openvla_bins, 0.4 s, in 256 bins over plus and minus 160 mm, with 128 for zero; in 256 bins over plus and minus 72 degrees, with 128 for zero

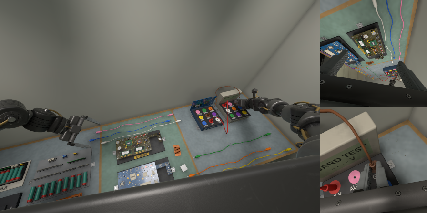R 598 -36 908, 0 -12 99, 100 0 0, 11. L -341 141 597, 57 43 70, 21 -90 38, 110. Base. Head -9 53. Camera 765, 0 -60 -80

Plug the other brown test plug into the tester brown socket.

128 128 128 128 128 128 61 128 128 128 128 128 128 255 128 128 128 128 128
